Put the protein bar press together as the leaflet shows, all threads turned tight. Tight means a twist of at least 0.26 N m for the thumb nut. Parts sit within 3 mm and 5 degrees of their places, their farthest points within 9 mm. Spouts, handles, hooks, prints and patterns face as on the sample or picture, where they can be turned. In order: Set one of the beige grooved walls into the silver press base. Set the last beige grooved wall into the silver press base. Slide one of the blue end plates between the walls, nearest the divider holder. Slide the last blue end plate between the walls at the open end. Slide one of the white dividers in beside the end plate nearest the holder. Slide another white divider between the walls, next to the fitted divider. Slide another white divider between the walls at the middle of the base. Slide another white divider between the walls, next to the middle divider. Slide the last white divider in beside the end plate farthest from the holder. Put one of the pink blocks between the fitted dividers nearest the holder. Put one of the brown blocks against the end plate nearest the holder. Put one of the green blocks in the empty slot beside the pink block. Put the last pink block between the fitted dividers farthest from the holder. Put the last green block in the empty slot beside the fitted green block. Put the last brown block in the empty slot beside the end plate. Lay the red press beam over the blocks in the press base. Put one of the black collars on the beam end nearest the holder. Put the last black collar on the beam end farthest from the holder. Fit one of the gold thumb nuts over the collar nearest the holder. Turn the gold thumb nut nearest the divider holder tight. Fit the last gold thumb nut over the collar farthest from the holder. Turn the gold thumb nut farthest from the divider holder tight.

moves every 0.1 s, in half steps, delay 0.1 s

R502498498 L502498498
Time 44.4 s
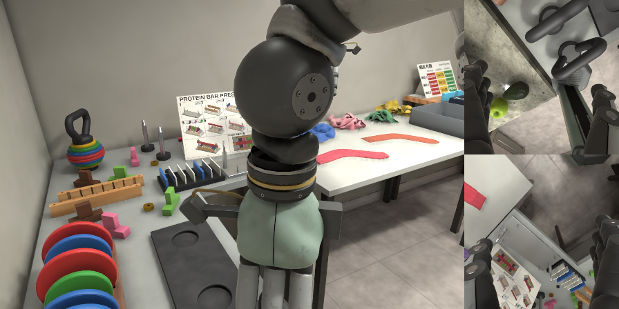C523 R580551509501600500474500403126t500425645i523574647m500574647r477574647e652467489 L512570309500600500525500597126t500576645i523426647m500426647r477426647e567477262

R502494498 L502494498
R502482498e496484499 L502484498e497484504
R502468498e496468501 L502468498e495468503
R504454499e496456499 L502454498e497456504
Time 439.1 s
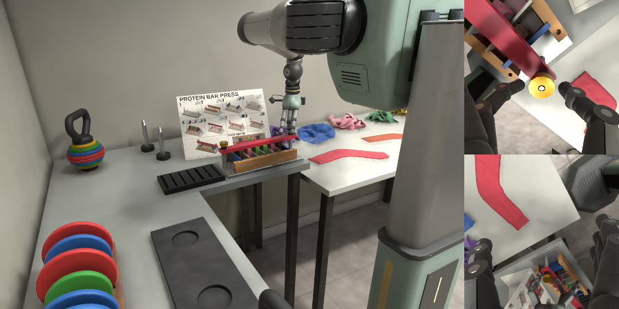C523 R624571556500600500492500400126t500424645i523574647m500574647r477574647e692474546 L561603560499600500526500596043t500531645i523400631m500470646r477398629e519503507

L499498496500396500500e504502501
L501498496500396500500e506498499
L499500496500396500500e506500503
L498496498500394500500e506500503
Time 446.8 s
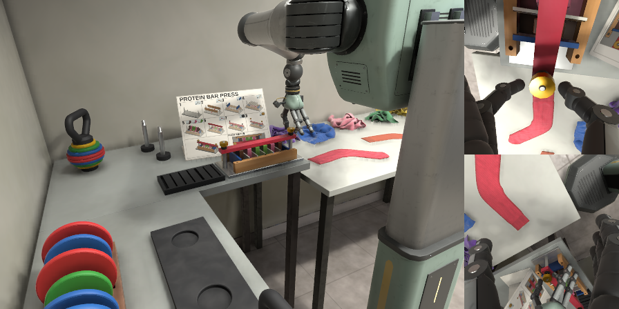C523 R624571556500600500492500400126t500424645i523574647m500574647r477574647e692474546 L561604560499600500445500584043t500531645i523401633m500470647r477399630e519503507

L498498498500394500500e506500501
L499498496500394500500e504502501
L501498496500394500500e504504499
L501498496500394500500e506502503
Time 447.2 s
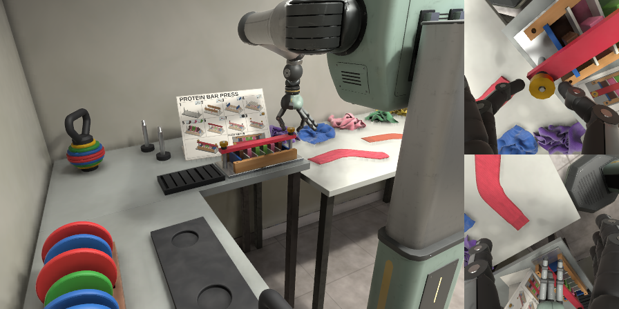C523 R624571556500600500492500400126t500424645i523574647m500574647r477574647e692474546 L561604560499600500402499519043t500531645i523401633m500470647r477399630e519503507

L498498498500394500500e504504499
L498498498500394500500e504502499
Re500500502 L499498496500394500500e506496501
L499498496500394500500e504502501
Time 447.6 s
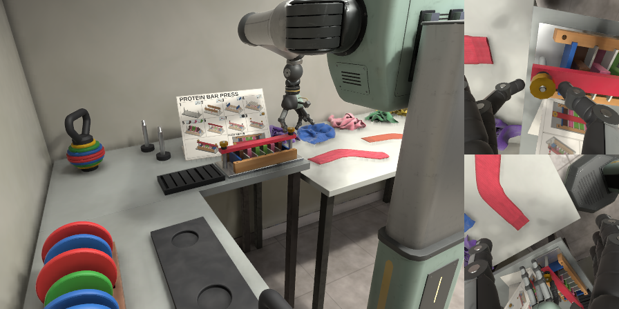C523 R624571556500600500492500400126t500424645i523574647m500574647r477574647e692474545 L561604561499600500418499443043t500531645i523401633m500470647r477399630e520503507

L498496498502394500500r500498498e502500498
L499500496500392500500t500499500m500501500r500499499
L498496498500394500500t500495500m500504500e500520498
L499500496500394500500t500494500m500508500
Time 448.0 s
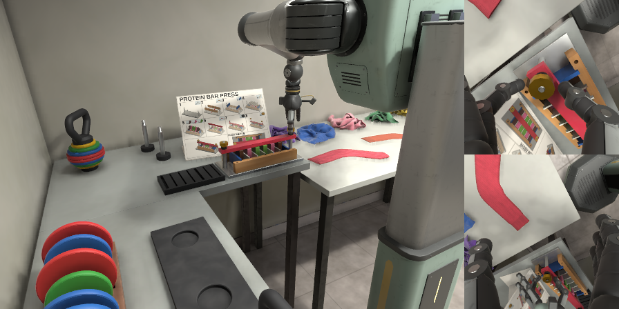C523 R624571556500600500492500400126t500424645i523574647m500574647r477574647e692474546 L561603561499600500483500401042t500531645i523401633m500471647r477399631e519504507

L498500498500410500500t500494500m500505500r500498498
L499500496500432500500t500494500m500505500
L499498496502474500500t500498499m500502499
L499498496502522500500t500490497i500498498m500515495r500499499
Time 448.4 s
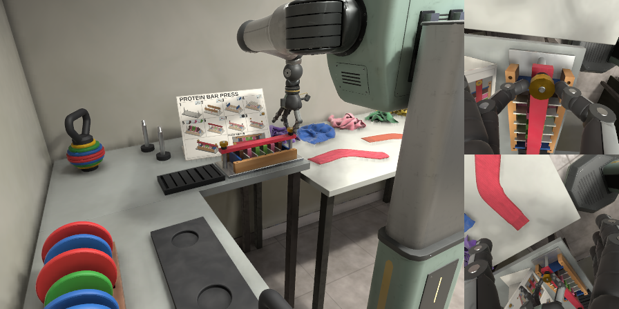C523 R624571556500600500492500400126t500424645i523574647m500574647r477574647e692474546 L561604561499600499548500412031t500525645i523401633m500477647r477400631e518509506

L500498498500564500500t500481492i500501500m500529487r500502502e510482503
L500498498500592500500t500473488i500503503m500538480r500505504
L501496496500604500500t500475489i500504503m500536481r500507505e512470504
L501496496500606500500i500504503m500536482r500507505
